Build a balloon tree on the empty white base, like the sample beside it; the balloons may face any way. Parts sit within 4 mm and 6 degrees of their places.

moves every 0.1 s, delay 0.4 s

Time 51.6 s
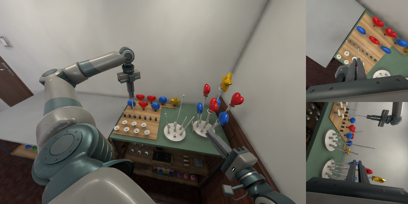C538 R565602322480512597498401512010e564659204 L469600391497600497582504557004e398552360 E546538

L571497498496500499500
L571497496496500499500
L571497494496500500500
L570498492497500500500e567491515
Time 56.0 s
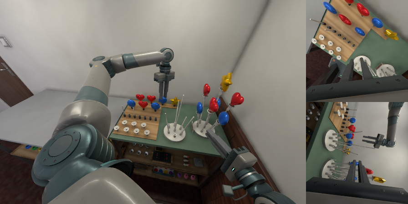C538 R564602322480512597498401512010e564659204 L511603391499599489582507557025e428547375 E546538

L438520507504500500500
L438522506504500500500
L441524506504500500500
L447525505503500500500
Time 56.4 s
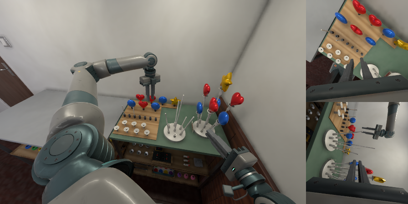C538 R565602322479512597498401512010e564659204 L489610395499600494582504557025e409551367 E546538

L462525504
L477522502
L491515500501500500500
hold
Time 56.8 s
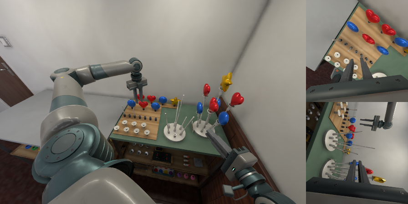C538 R565602322480512597498401512010e564659204 L469618398500600499582501557025e393554356 E546538

hold
hold
L500510499500500500493
L501521500
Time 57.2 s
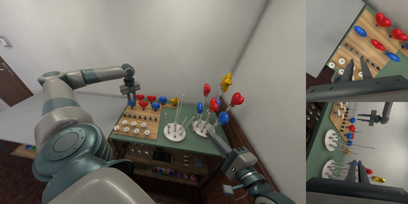C538 R565602322480512597498401512010e564659204 L461626399500600500582500557025e389555353 E546538

L501529500
L500527499
L500518499
hold
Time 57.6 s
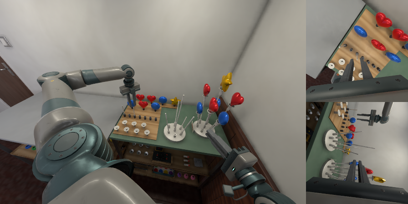C538 R565602322480512597498401512010e564659204 L461627399500600500582500557018e390555353 E546538

hold
hold
L500498498500500500481
hold
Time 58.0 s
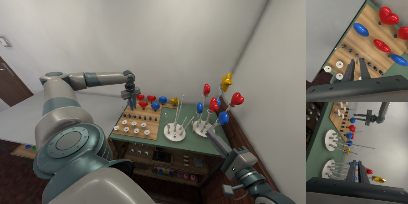C538 R565602322480512597498401512010e564659204 L461636399500600500582500557018e390556354 E546538

hold
hold
L500497499
L500487499
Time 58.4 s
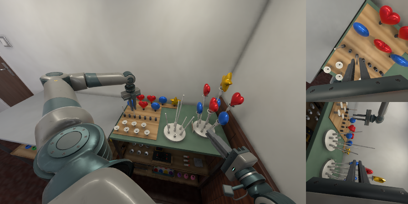C538 R565602322480512597498401512010e564659204 L461636399500600500582500557005e390556354 E546538

L500476499
L502467498
L506465496
L519470490499500499500
L534477483498500498500
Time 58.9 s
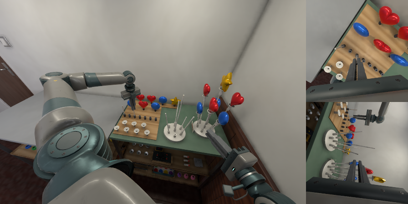C538 R565602322480512597498401512010e564659204 L461633399500600500582500557004e390555353 E546538

L549484477498500497500
L558488474497500497500e531496524
Re499498498 L563490473497500496500e535494526
L565491473496500496500e539493525
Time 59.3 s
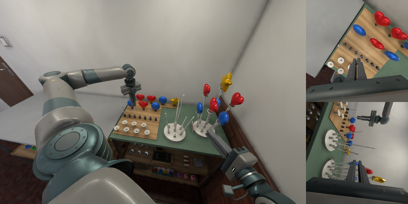C538 R565602322480512597498401512010e564659204 L466623397501600499582499557004e392555355 E546538

L564493473496500495500e540494525
L565493474496500495500e542494524
L565494475497500495500
L565496475497500495500
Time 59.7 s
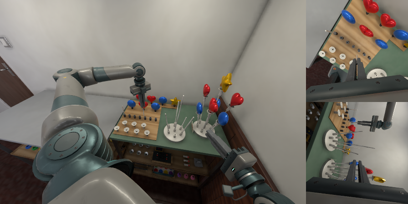C538 R565603322480512597498401512010e564659203 L487620388505600496582498557004e403554363 E546538

L562499477497500496500
L556503479497500496500
L541509483
L525513488
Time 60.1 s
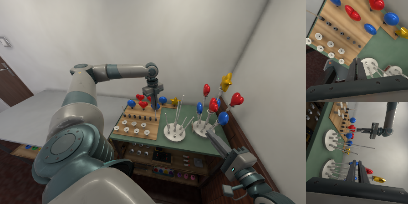C538 R565602322480512597498401512010e564659204 L509618380510599492582497557004e418551371 E546538

L511511493
hold
L501501498
hold
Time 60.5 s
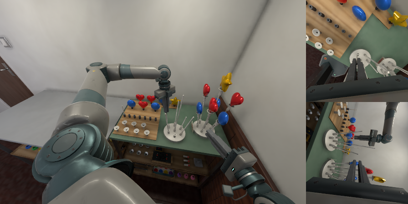C538 R564602322480512597498401512010e563659204 L524621374513599489582496557004e431552376 E546538

hold
L500504498
L500509498
L501515497
L502517497e504504502
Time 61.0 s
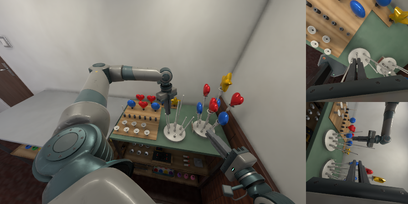C538 R564602322480512597498401512010e564659204 L525623373513599489582495557004e432553376 E546538

L503518497e505503502
L503518497500500500500
L502513497
hold
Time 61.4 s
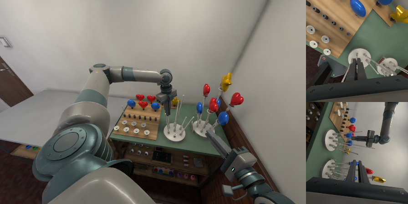C538 R564602322480512597498401512010e564659204 L525626373513599489582496557004e432555376 E546538

hold
hold
L500500499500500500521
hold
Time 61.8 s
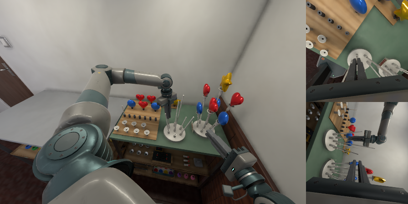C538 R564602322480512597498401512010e564659204 L526632372513599489582496557004e433555377 E546538

hold
hold
L499496498
L498487499
L497477501
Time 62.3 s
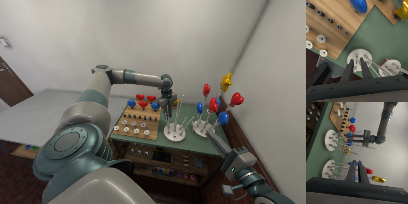C538 R564602322480512597498401512010e564659204 L526632373513599489582496557025e433556377 E546538

L493471503
L488471505
L475477509501500501500
L461484514
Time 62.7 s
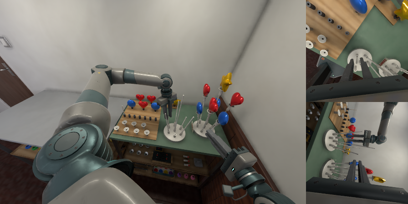C538 R564602322480512597498401512010e564659204 L526629373513598489582496557025e433555377 E546538

L448490518502500502500
L440493520502500503500
L437495521502500504500
L436496521503500504500
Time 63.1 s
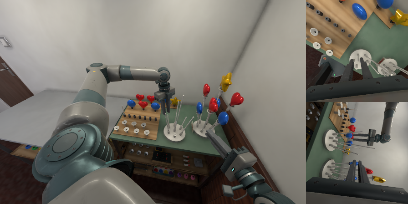C538 R564602322480512597498401512010e563659204 L519621376513599489582496557025e426552374 E546538

L436497521503500503500
L436497521503500504500
L436497520503500504500
L436497520503500504500
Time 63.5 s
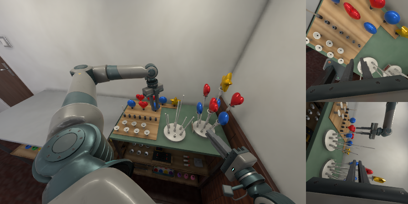C538 R565602322480512597498401512010e564659204 L498620384510599492582497557025e410553367 E546538

L435498520503500504500
L435499519503500504500
L435502518503500504500e470504473
Re501501504 L436504518e473506473
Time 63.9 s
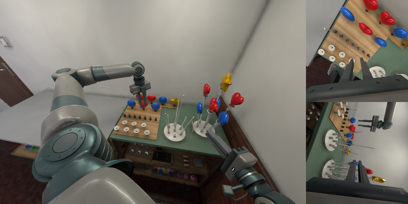C538 R565602322480512597498401512010e564659204 L477619391506600495582498557025e396554358 E546538

L440507517502500503500e476506475
L447510515502500502500e482505478
L462514510502500502500
L477515505
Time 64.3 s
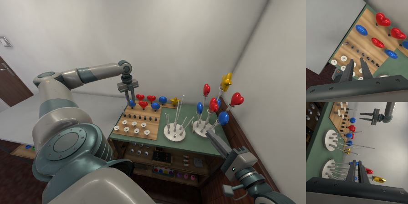C538 R565602322480512597498401512010e564659204 L454619398502600498582499557025e385555349 E546538

L490511501
hold
hold
hold
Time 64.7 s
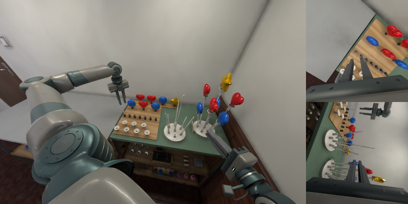C538 R565602322480512597498401512010e564659204 L440624403501600499582500557025e380557343 E546538

L501510499500500500493
L501521499
L501529499
L500527499
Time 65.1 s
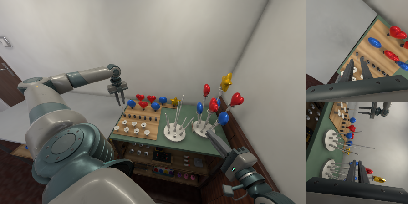C538 R565602322480512597498401512010e564659204 L439626403500600500582500557025e379557342 E546538

L500518499
hold
hold
hold
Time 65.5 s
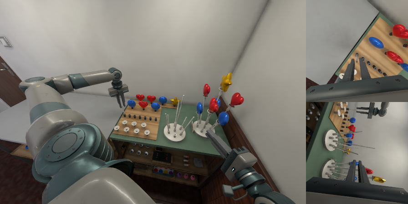C538 R565602322480512597498401512010e564659204 L439634403500600499582500557018e380557343 E546538

L500499498501500500481
hold
hold
L500498499500500500500
L500496499
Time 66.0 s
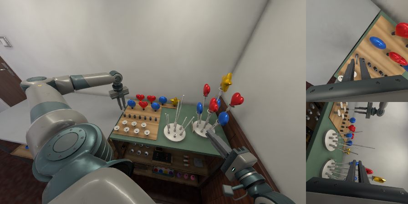C538 R565602322480512597498401512010e564659204 L439637403500600500582500557018e380557343 E546538

L500486499
L500475499
L503463497
L508458495
